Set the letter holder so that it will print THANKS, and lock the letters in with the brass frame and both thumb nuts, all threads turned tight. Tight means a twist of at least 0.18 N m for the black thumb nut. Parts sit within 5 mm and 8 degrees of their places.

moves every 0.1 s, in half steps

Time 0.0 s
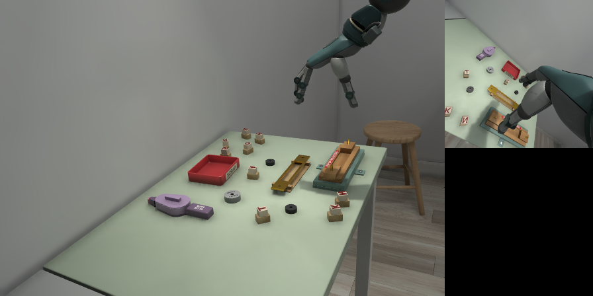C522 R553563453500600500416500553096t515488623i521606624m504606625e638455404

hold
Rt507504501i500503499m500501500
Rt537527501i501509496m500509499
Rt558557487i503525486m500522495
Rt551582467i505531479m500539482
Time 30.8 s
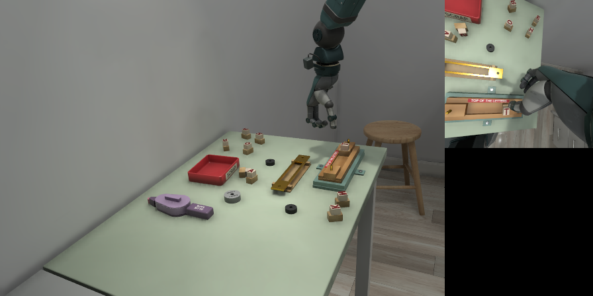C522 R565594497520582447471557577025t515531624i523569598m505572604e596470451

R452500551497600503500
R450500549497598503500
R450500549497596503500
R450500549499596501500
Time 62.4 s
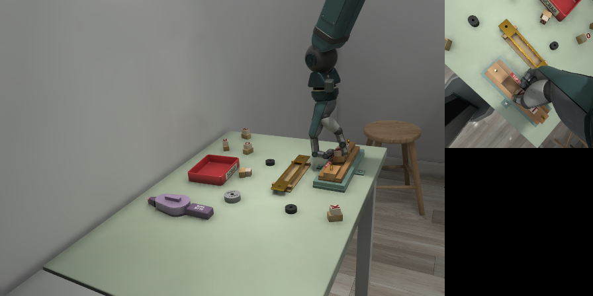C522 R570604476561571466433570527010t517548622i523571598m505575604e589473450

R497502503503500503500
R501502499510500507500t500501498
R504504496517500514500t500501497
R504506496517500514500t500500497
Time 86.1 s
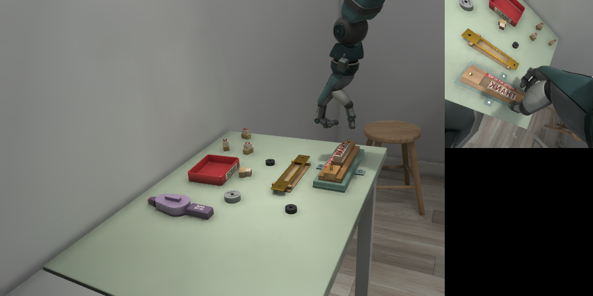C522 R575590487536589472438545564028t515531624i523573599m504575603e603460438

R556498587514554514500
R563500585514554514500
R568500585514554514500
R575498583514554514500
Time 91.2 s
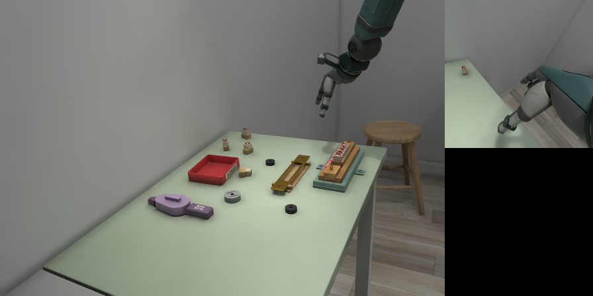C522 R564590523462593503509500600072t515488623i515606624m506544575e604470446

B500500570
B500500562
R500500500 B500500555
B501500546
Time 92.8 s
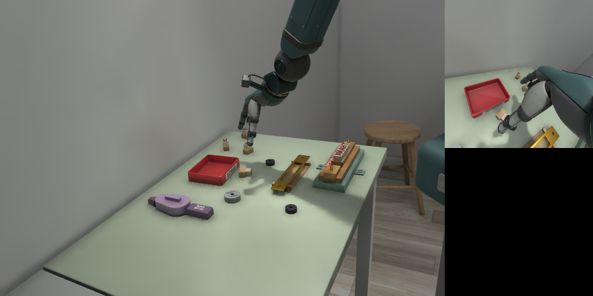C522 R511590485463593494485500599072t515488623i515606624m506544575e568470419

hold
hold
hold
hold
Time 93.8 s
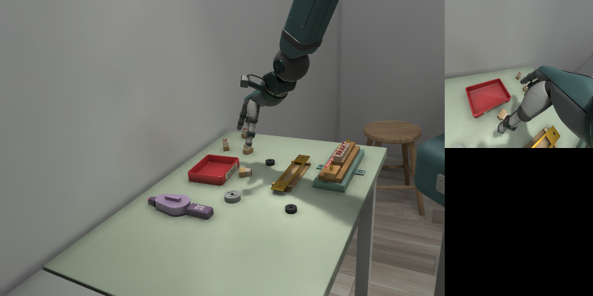C522 R510590485463593494485500599072t515488623i515606624m506544575e567470418

R498510496500502503500t500517502i500483502
R495524487500506508500i500484501
R493538482499510513500t500513500i500487500
R492544479497510514500t500510500i500489500
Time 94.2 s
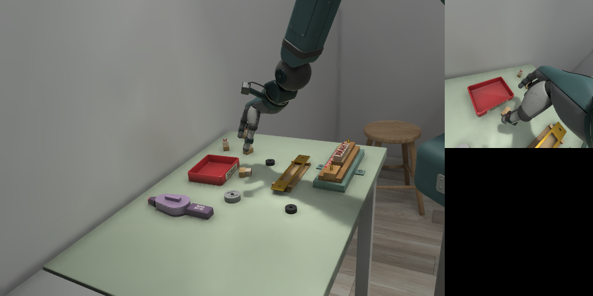C522 R509594482458590495488500599047t515504625i515588625m506544575e565473420

R494542480497508514500t500511499i500487500
R495530485500506511500t500502500i500497500
R497518492500504506500t500505500i500496500m500499499
R497508497i500496500
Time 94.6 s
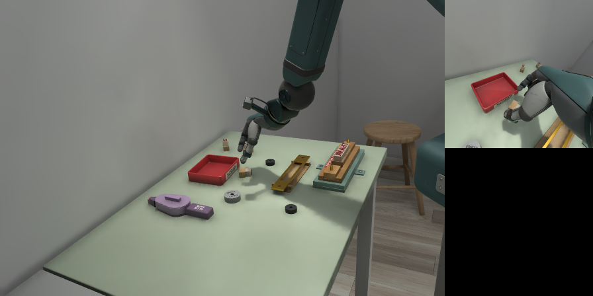C522 R508601479451587497493500600036t515511624i515580625m506544574e561477423

Ri500495500
R500500500500500500500t500504500
Rt500504500m500500501
Rt500502500i500498500
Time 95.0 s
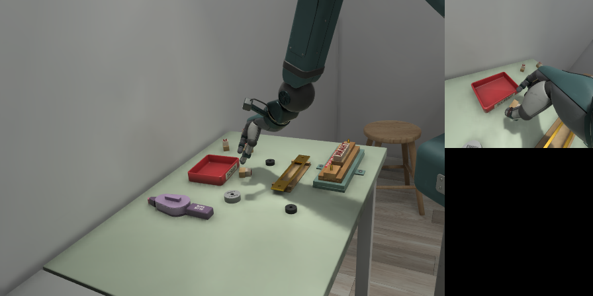C522 R508601479451587497493500600028t515516625i515575625m506543574e561477423

Rt500505499i500493499m500500498
Rt500502500i500498500m500501500
Ri500502500
hold
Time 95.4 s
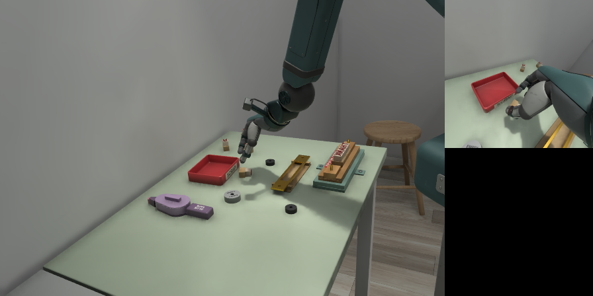C522 R508601479451587497493500600024t515519624i516573625m506544574e561477423

Rm500500501
hold
R503502500500504503500t500505499i500496499m500500499
R507508501500506508500t500503500i500497500m500499500
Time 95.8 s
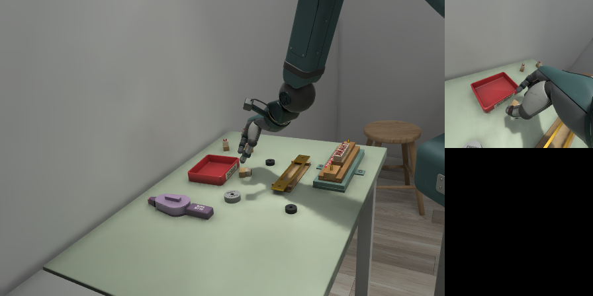C522 R508601480449586497495500600023t515521624i516573625m506544574e561477423

R513516504500512514500t500504500i500497500m500500499
R517520505500518520500t499500500m500500501
R520524505502520524500t500503500i500497500m500501500
R519524507502518524500t500499500i499500500m500500501
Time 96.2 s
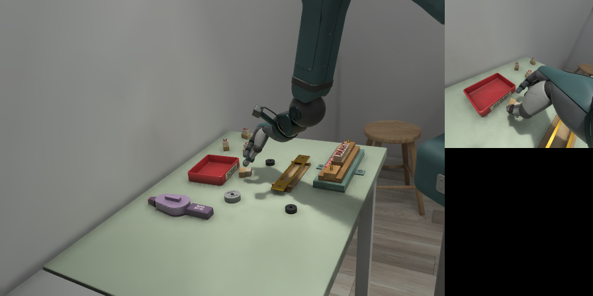C522 R511605481438578505507499600019t515523624i516571625m506544574e560482427

R514522505500514517500t500499500
R509518503499508510500
R504520501
R501524501
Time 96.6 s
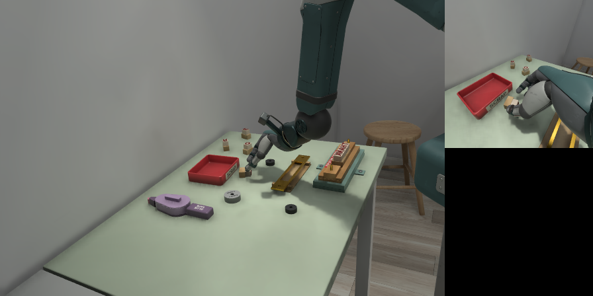C522 R512609482433574508512500599021t515522624i515572625m506543575e559487431

R500528500
R500528500
R500522500
R500512500
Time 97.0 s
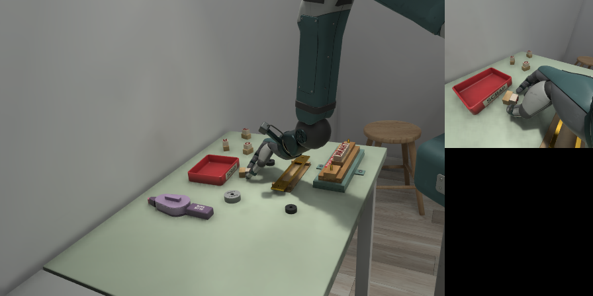C522 R512614482433574508512500599021t515522624i515572625m506543575e557491433

R501506499
hold
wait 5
Rt499504500i500496500
hold
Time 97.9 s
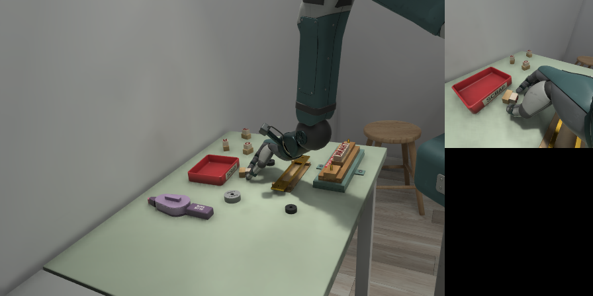C522 R512615481433574508512500599019t516523624i515571625m506543575e557492433

Rt499505500i500496500
Rt499504500i500495500
Rt499504500
Rt499504500i500495500
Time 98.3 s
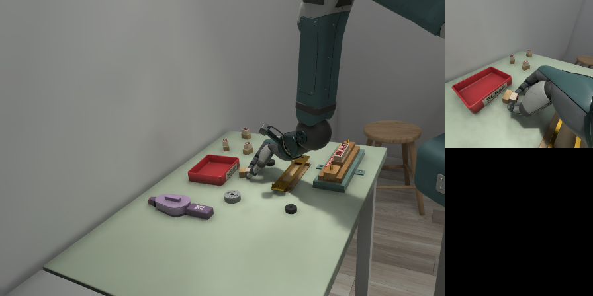C522 R512615481433574508512500599013t516527624i515566625m506543575e557492433

Rt499505500i500495500
Rt499505500i500495500
Rt499505500i500495500
Rt499503500
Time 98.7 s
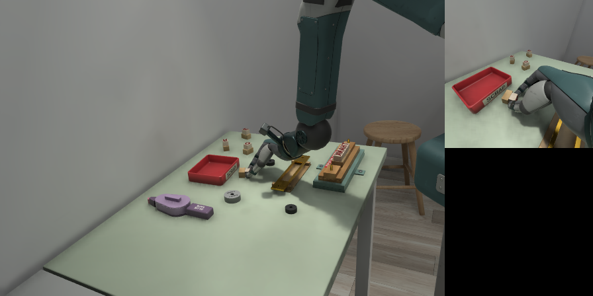C522 R512615481433574508512500599007t516531625i515562626m506543575e557492433

Rt500504499i501496499m500500499
Rt500508497i501492497m500500497
Rt500510497i501491497
Rm500500497
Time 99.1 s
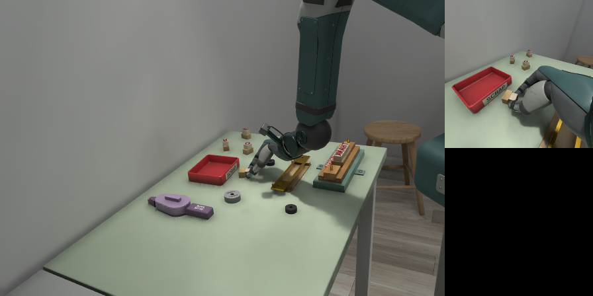C522 R512615481433574508512500599006t516531625i515561625m506544571e557492433

Rt500506499i501495499m500500497
Rt499505499m500500497
Rm500500497
Rm500500497
Ri500495499
Rm500500499
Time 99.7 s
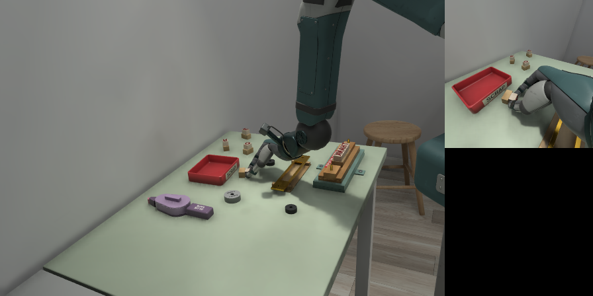C522 R512615481433574508512500599006t516531625i515561626m506544567e557492433

hold
Rt500506498i501494498
Rt500507498i501493498
R500498500t500509498i501492498m500500498
R500494500t500510497i501491497
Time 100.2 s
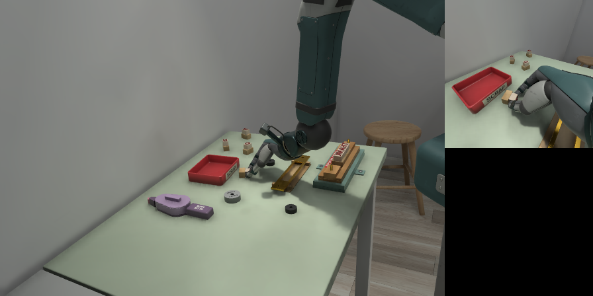C522 R512615481433574508512500599006t516531625i515561626m506544566e557492433

R499484501t500509498i501492498m500500497
R500474500t500505499i501495499m500501499
R500472500m500500501
R500480500
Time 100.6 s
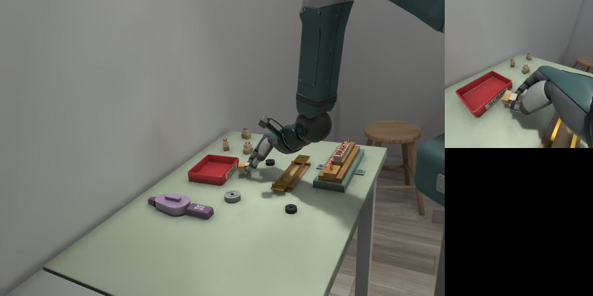C522 R512610482433574508512500599007t515531625i516561626m506544565e558488431

R499488501m500500502
R500494503500498497500
R503498506500496492500
R503498511500492483500
